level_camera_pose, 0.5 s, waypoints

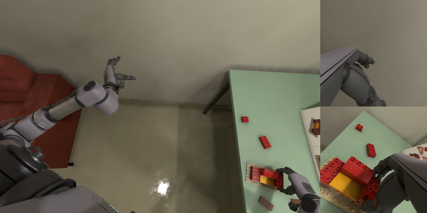R 564 775 -72, -1 100 0, 28 1 96, 57, tips 15 11 124, 24 83 125, 5 83 125, -12 43 56, -28 40 51. L -163 586 419, 51 56 66, 65 25 -72, 96, tips 15 12 123, 26 -106 124, 5 -106 125, -16 -106 122, -40 -102 103. Base. Camera 832, 0 93 36, 100 0 0
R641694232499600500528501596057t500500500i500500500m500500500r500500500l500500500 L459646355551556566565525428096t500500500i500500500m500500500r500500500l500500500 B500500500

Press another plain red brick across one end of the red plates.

R641693232506600499527500596042t505543487i498477497m500479495
